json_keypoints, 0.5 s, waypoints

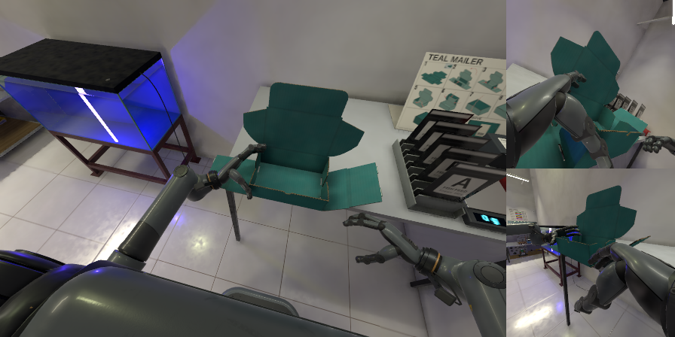R 354 -219 818, -3 72 -69, 84 40 38, 80, tips 17 -2 124, 28 95 125, 6 95 124, -17 95 121. L 488 80 867, -1 -99 -13, -91 6 -40, 96, tips 17 37 106, 32 -130 107, 6 -131 108, -20 -130 104. Base. Camera 120 17 1369, 59 14 -79, 23 -97 0
{"right": {"points": [357.7, -305.4, 901.4, 312.0, -238.7, 799.6, 395.6, -199.0, 837.1], "thumb": [17.0, -1.5, 123.5], "index": [27.9, 94.6, 124.9], "middle": [5.6, 95.0, 124.2], "ring": [-16.9, 95.1, 121.3]}, "left": {"points": [489.0, 199.3, 882.4, 435.3, 83.8, 843.3, 541.3, 76.9, 889.8], "thumb": [17.1, 37.1, 106.0], "index": [31.8, -129.5, 106.5], "middle": [5.6, -130.7, 108.0], "ring": [-20.4, -130.0, 104.3]}, "base": [0.0, 0.0, 0.000]}

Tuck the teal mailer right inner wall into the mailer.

{"right": {"points": [373.7, -357.3, 886.8, 331.0, -284.6, 788.0, 423.6, -260.4, 816.1], "thumb": [17.0, -1.0, 123.4], "index": [27.8, 94.1, 124.9], "middle": [5.6, 94.4, 124.6], "ring": [-16.7, 95.3, 121.3]}, "left": {"points": [491.3, 200.3, 875.4, 436.2, 84.6, 839.2, 543.8, 78.0, 881.4], "thumb": [16.1, 37.1, 106.0], "index": [31.4, -129.6, 106.4], "middle": [5.6, -129.9, 108.0], "ring": [-20.5, -127.4, 106.1]}}
